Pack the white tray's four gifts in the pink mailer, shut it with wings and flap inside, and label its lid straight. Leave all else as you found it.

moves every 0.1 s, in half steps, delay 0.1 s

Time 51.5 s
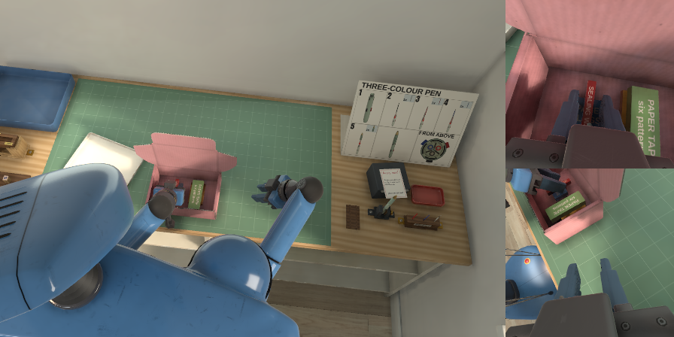C561 R521810397443577529545500589029e513786316 L452840416507574567600500490030e399788314

R492496517500492502500 L500478500
R479492550501478506500 L500440500
R470488573501470508500 L498414498500502500500
R471486579501468506500 L494408499500506500500
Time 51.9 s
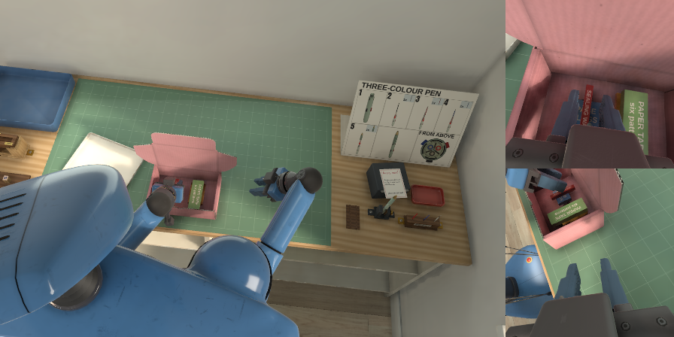C561 R518809404438575523535501594029e515784321 L452831416507574567600499490030e399788314

R471486579503468506500 L483424496500516500500
R469484579503468508500 L471450492500528502500
R476486558503474506500 L462468491500534502500
R488492526 L462476489500536500500
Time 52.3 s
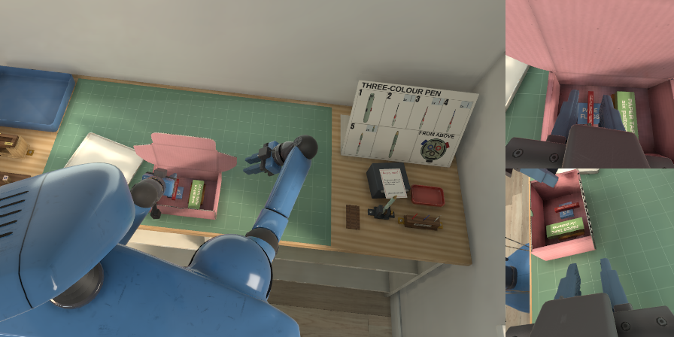C561 R512806422430571508511501599029e521774342 L447817415517574565597500475030e396789311

L464480489500536500500
R502500498 L464480487500536500500
L462480489500536500500
L461484496500536500500
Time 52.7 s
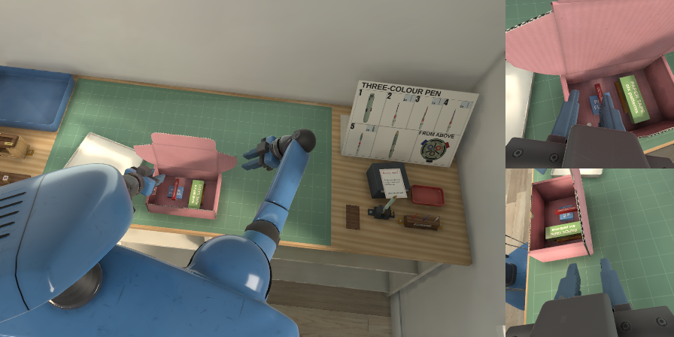C561 R511805423430571506509500600029e521771346 L439812412534574558586500449030e393789306

L462486500502536500500
L460486504502536500500
L458488506500536500500
L457488510500536498500
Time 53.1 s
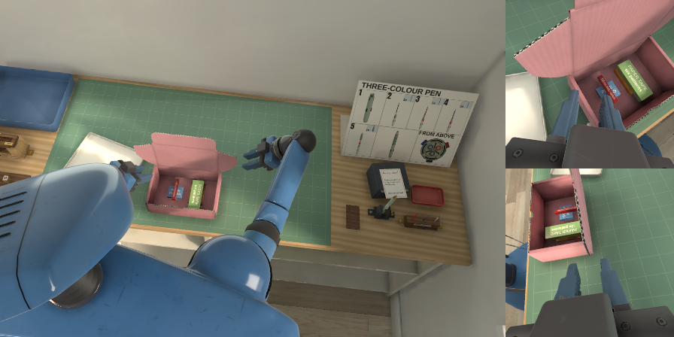C561 R511805423430571506509500600029e521771346 L430809412549574547569500428030e393789308

L456490515502536498500
L453492521502536498500
L453494523502536498500
L453494525502536498500
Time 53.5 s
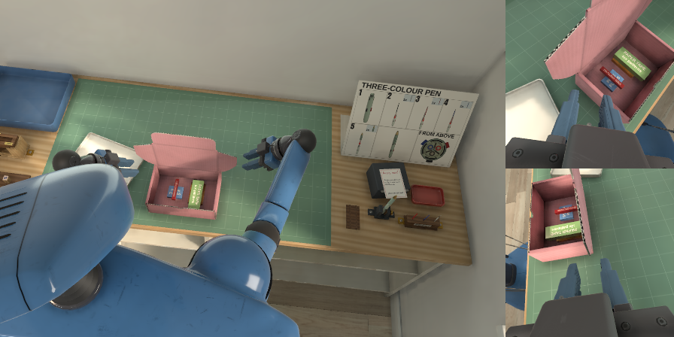C561 R511805423430571507509500600029e521771346 L420807416562572532547499412030e392788319

L453494527500536500500
L458494528500536500500
L470496531500536498500
L487496536502536498500
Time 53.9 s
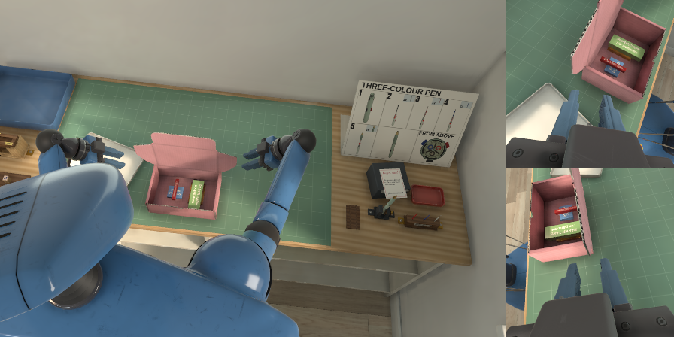C561 R511805423430571507509500600029e521771346 L410806422569571514521500402030e387784335

L508496541502536500500
L525498545500536502500
L524498537500528502500
L513498516
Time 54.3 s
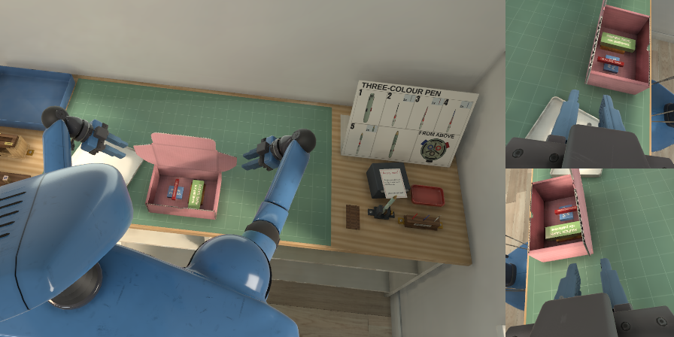C561 R511805423430571507509500600029e521771346 L413805431571570495493500400030e384775354

hold
hold
L498500498500500500500
hold
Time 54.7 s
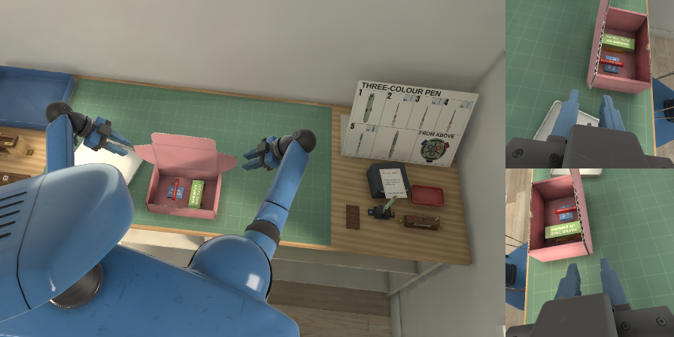C561 R511805423430571506509500600029e521771346 L414805432571571494491500400030e385772357

hold
hold
R482506503 L518504497
R462510504 L536510495
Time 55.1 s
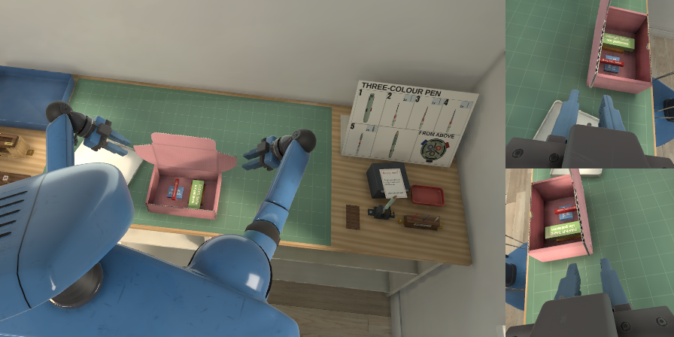C561 R511806423430571507509500600029e521771346 L414806432571571493490500400030e385772358

R454512505500498500500 L544512494500498500500
R458512506 L540510494
R476508504 L524506496
hold
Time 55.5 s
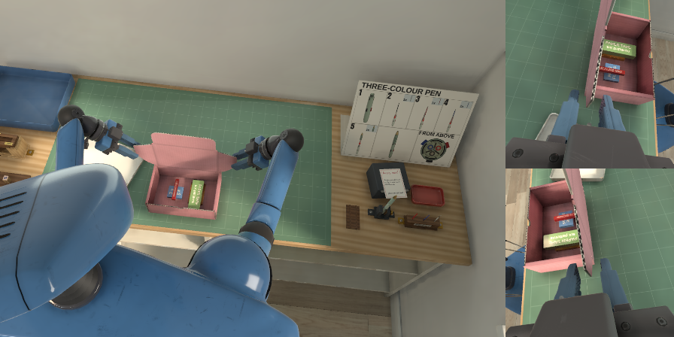C561 R502808424430571506508500600029e518772346 L423808431571571494491500400030e388774356

hold
hold
R500498498500500500470 L500500500500500500470
hold
hold
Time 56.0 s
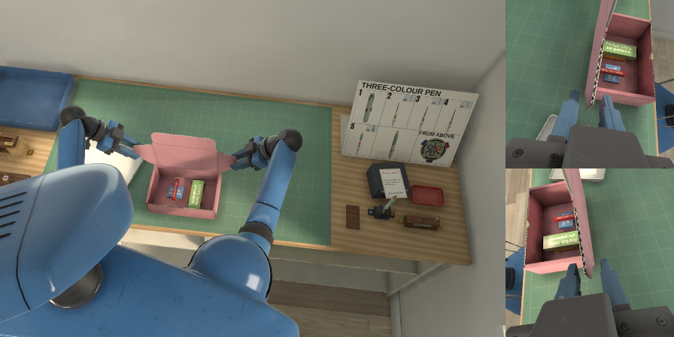C561 R501808424430571506508500600029e517773346 L423808431571571494491500400028e389774355

R500500500
hold
hold
hold
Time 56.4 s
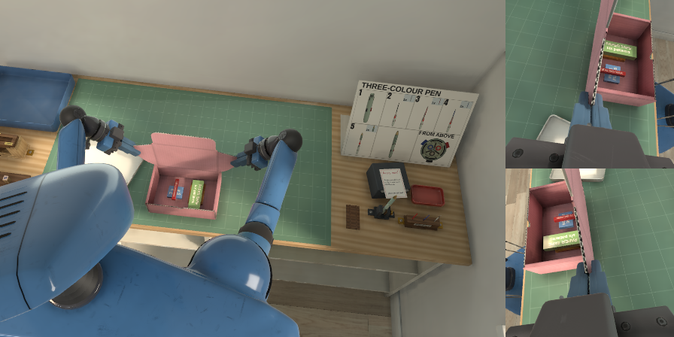C561 R501809424430571506508500600005e517773346 L423808431571571494491500400005e389774356

hold
R497500496500508500500 L501500496500492500500
R497500490500524500500 L502498490500478500500
R496500484500534500500 L501498482500468500500
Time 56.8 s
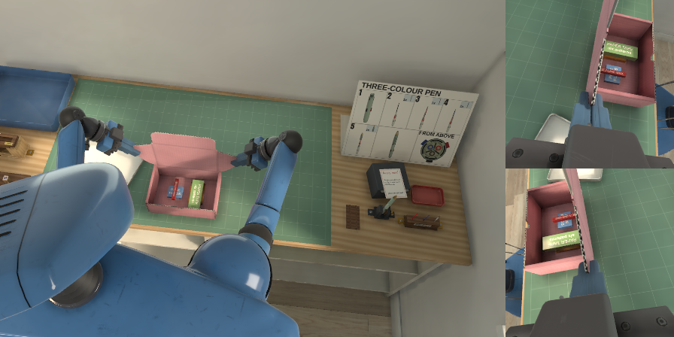C561 R502809424430571509513500599002e517773345 L423808431571571497496500400005e388775354

R493500481500536500500 L503500479500464500500
R491500481500536500500 L505500481500462500500
R491500483500536500500 L506500483500464500500
R490500485500536500500 L508500485500464500500
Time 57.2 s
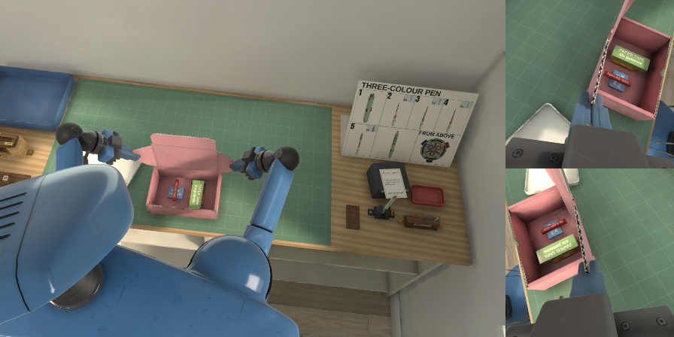C561 R501808420435571528540500592002e513781332 L423808427568571516523500403005e390782341

R488500488500536500500 L510500484500464500500
R486500486500534500500 L512500484502464500500
R486500486500534500500 L512500484502464498500
R484500486500536500500 L512500484500464498500
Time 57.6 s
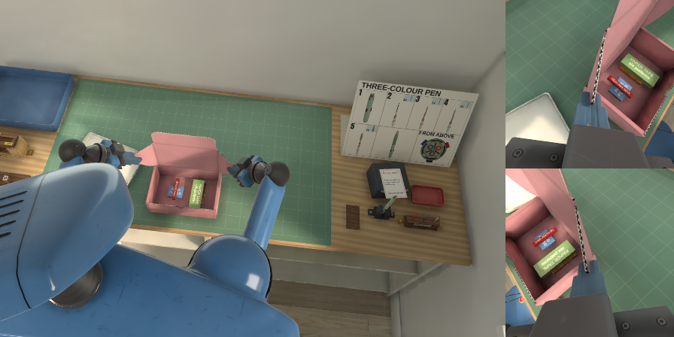C561 R499808417445571545563500578002e508786319 L424808424561571534549500413002e392786328

R484500488500536500500 L512498486500464500500
R484500490500534500500 L514500486500466500500
R484500490500534500500 L514500488500466500500
R482500490500534502500 L514500488500466500500
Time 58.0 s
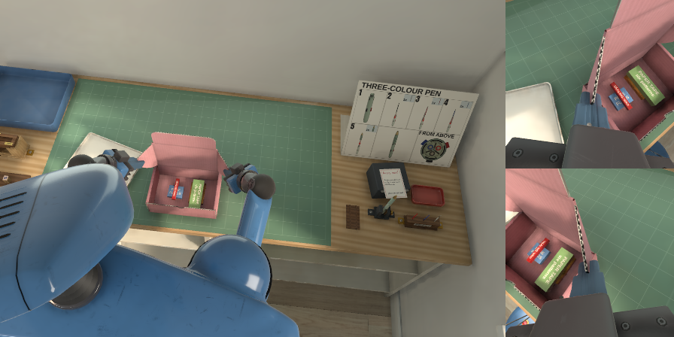C561 R496808415460571558582500558002e503788307 L426808421550571550571500429002e393788316

R483500492500534502500 L515500490500464500500
R483500494500534500500 L515500490500464500500
R481500495500536500500 L517500491500466500500
R481502495502536500500 L517500491502466500500
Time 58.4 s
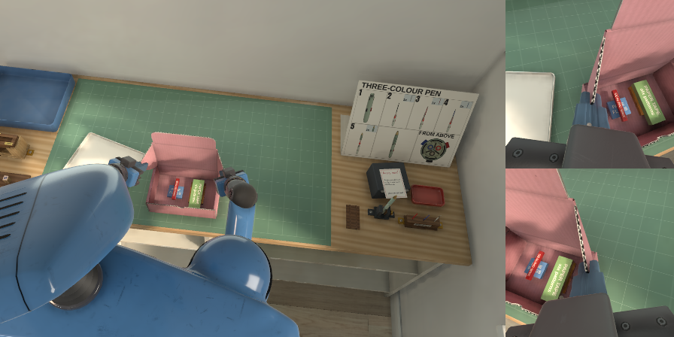C561 R493808413477571567594500533002e501789299 L429808419534571562587500451002e393789308

R483504492504534501500 L517502489504466497500
R482504490508532501500 L515504490508468497500
R482506490510532501500 L514506488512468498500
R484508490514530502500 L514508486516470496500
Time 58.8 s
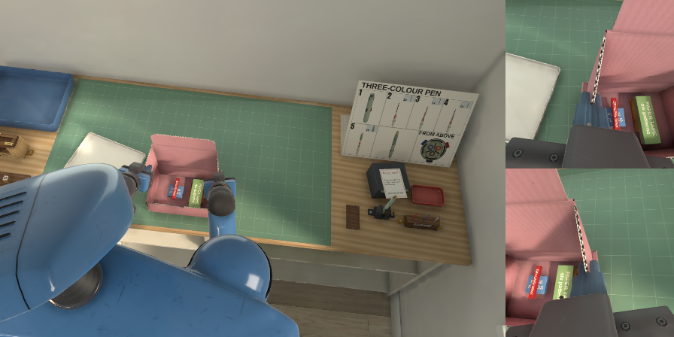C561 R489809412496567574600499507002e501789292 L433809417517567572597501476002e392789304

R486512488518528501500 L514510486519472495500
R488514486524522500500 L510512484523478495500
R491516483528514500500 L506516483527486494500
R495520482532508499500 L501520482532492495500
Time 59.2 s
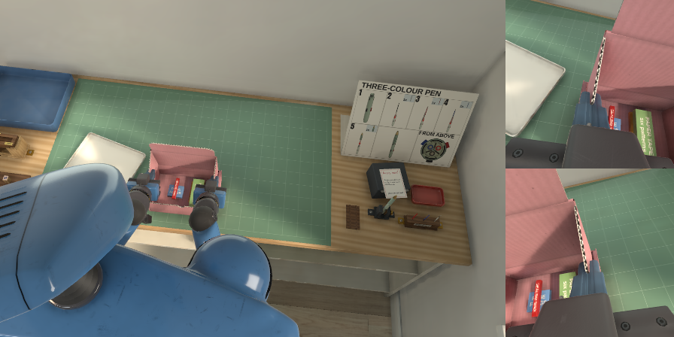C561 R486812409510554583599501488002e504788285 L435812413504554584600499495002e389789299

R497522482536504499500 L499522482536496497500
R500522484534500497500 L498522484534500497500
R502522488532498495500 L496522486530504500500
R502522490529496494500 L495522491530504500500
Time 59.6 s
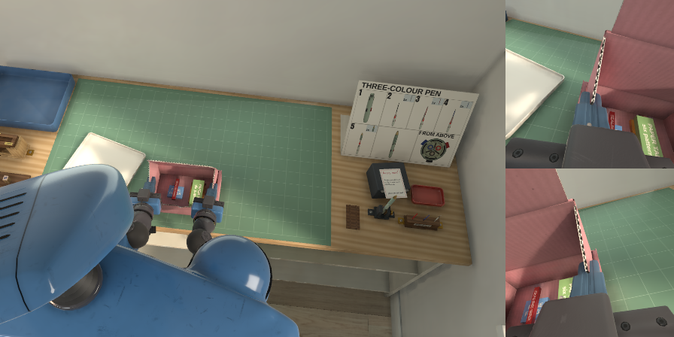C561 R486816405512531594599503486002e508787277 L435816410504531595600498496002e383787293

R502520490527496494500 L495520493526504500500
R503520492525496494500 L495518493524504500500
R501516494519496495500 L497516492520504501500
R499508496510498497500 L499506496512502500500
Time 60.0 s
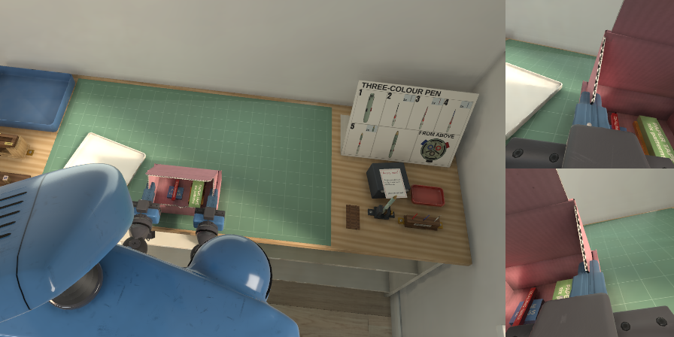C561 R486821403509512599600501491002e509786276 L434821408508512599600500492002e381787292

R500500500 L500500500
R500498500500500500500
hold
hold
hold
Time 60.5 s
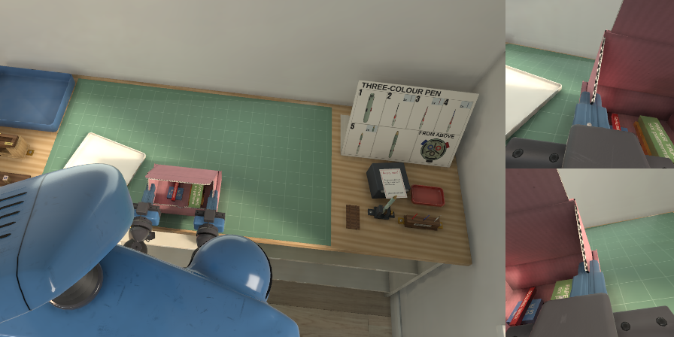C561 R486821403509509599600500491002e509786276 L434822408509509599600500491002e381787292

hold
R500498502
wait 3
L500498500502500500540
L500500500500500500540
L500500500500500500540
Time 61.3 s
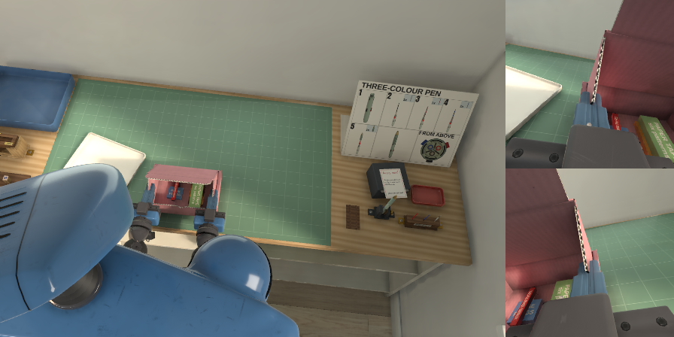C561 R486821403509509599600500491002e508786276 L434821408509509599600500491002e381787292

L500500500502500500540
L500500500502500500540
L500500500500500500540
L502498500500500500540
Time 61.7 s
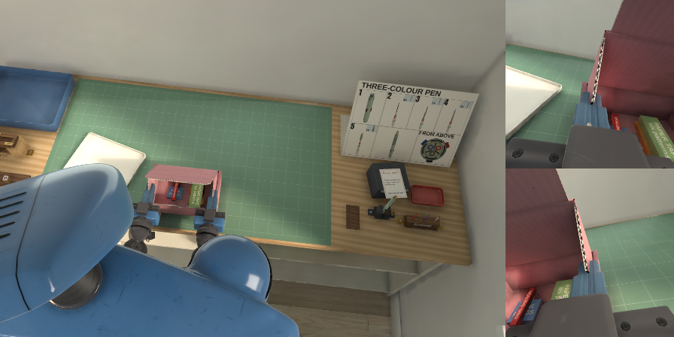C561 R486821403509509599600500491002e508786276 L434821408509509599600500491002e381787292

L502498500500500500540
L500500500502500500540
L500500500502500500539
hold
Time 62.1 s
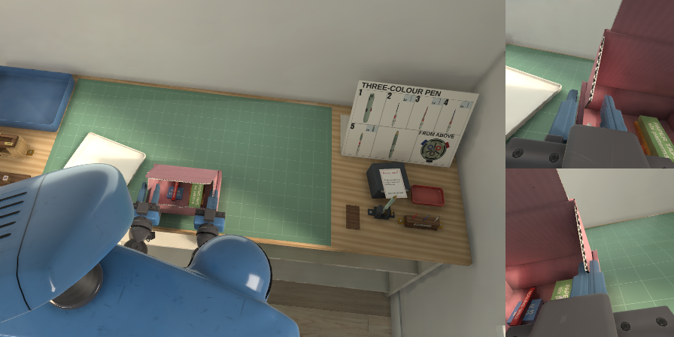C561 R486821403508509599600500491002e508786276 L434822408509509599600500491040e382787292

L500498500
hold
hold
hold
hold
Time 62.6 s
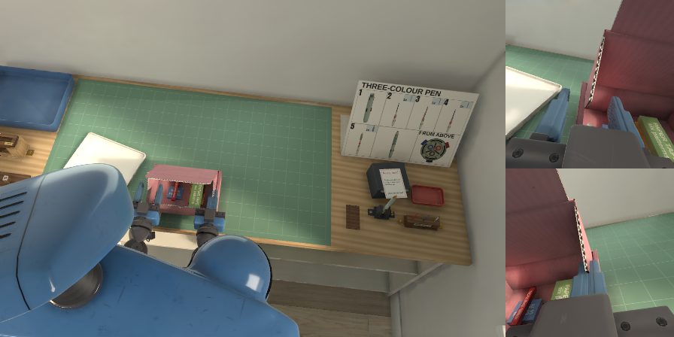C561 R486821403508509599600500491002e508786276 L434821408509508599600500491058e382787292

L498500488497502505500
L496498458488506516500
L485496440483506525500
L464488451482500529500
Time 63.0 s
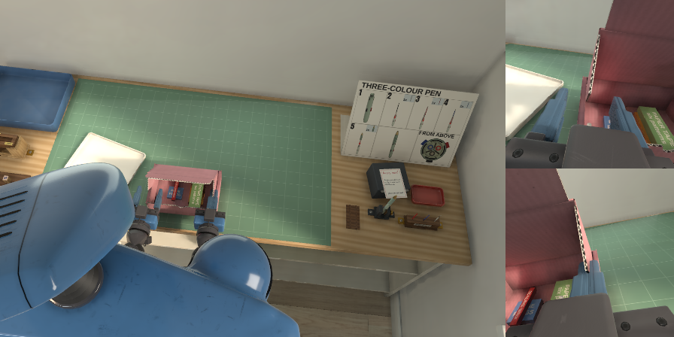C561 R486821403508510599600500492002e508786276 L433821402510515598599507489058e378786289

L450480473480496527500
L444476490477494526500
L452474503479496525500
L467472511479502523500
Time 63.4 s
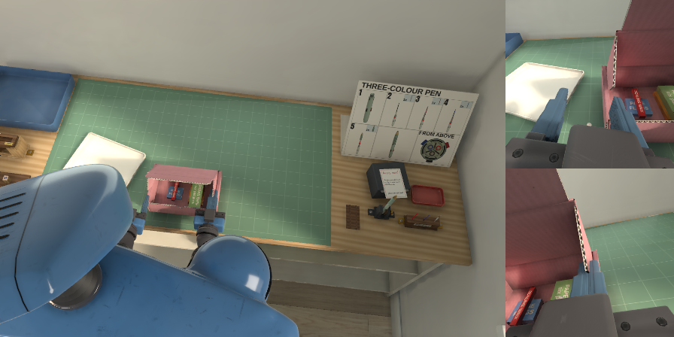C561 R486821403509509599600500491002e508786276 L423817397503532595596525488058e372783280

L482472513481508521500
L492470515483516519500
L500470516484522516500
L506470515488526516500
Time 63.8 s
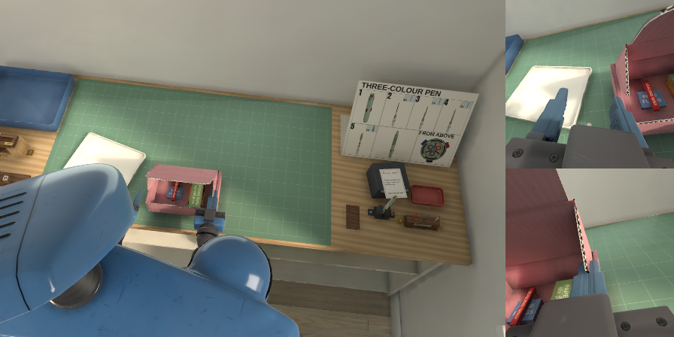C561 R486821403508509599600500492002e508786276 L419810400505545589590537476058e376783278

L508470515494530515500
L509468517498532514500
L509468517500532516500
L510470515502530516500
